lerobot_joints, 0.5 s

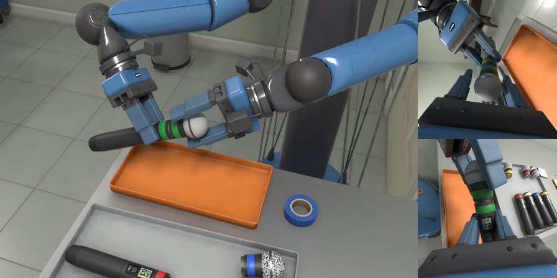R joints 55 -7 102 47 -104 46, 369 -349 128, 48 56 -68, 87 -19 46, 35. L joints -53 5 82 44 -28 39, 372 -290 155, 26 -89 -38, -8 37 -93, 62. Torso joints 786. Camera 882 -159 645, -70 -12 -70, -17 98 0
{"right_j1.pos": 54.8, "right_j2.pos": -6.6, "right_j3.pos": 102.2, "right_j4.pos": 47.2, "right_j5.pos": -104.0, "right_j6.pos": 45.6, "right_grip.pos": 37, "left_j1.pos": -52.8, "left_j2.pos": 5.3, "left_j3.pos": 81.9, "left_j4.pos": 44.3, "left_j5.pos": -28.0, "left_j6.pos": 39.2, "left_grip.pos": 66, "t1.pos": 786.2}

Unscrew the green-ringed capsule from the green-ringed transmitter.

{"right_j1.pos": 54.9, "right_j2.pos": -6.7, "right_j3.pos": 102.3, "right_j4.pos": 47.3, "right_j5.pos": -104.1, "right_j6.pos": 45.6, "right_grip.pos": 27, "left_j1.pos": -50.5, "left_j2.pos": 5.8, "left_j3.pos": 75.6, "left_j4.pos": 77.1, "left_j5.pos": -26.5, "left_j6.pos": -29.0, "left_grip.pos": 66, "t1.pos": 786.3}
